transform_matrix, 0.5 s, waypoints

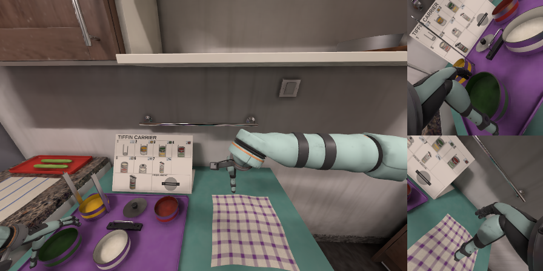R 526 -71 246, 0 0 -100, 100 0 0, 81, tips 13 -10 103, 18 89 104, 3 90 105. L 404 504 55, 0 -1 -100, -97 24 0, 81, tips 13 21 97, 18 -101 97, 4 -101 98. Base. Camera 171 6 575, 90 4 -43, 4 -100 -1
right matrix: 0.000 1.000 -0.002 0.526 1.000 0.000 -0.002 -0.071 -0.002 -0.002 -1.000 0.246; gripper: 0.081; thumb: 0.013 -0.010 0.103; index: 0.018 0.089 0.104; middle: 0.003 0.090 0.105
left matrix: -0.241 -0.970 -0.005 0.404 -0.970 0.241 -0.006 0.504 0.007 0.003 -1.000 0.055; gripper: 0.081; thumb: 0.013 0.021 0.097; index: 0.018 -0.101 0.097; middle: 0.004 -0.101 0.098
base: 0.000 0.000 0.000

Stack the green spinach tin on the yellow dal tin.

right matrix: 0.000 1.000 -0.003 0.526 1.000 0.000 -0.002 -0.071 -0.002 -0.003 -1.000 0.246
left matrix: -0.236 -0.972 -0.002 0.404 -0.972 0.236 -0.001 0.504 0.002 0.001 -1.000 0.047; thumb: 0.013 0.003 0.104; index: 0.017 -0.089 0.101; middle: 0.004 -0.095 0.100
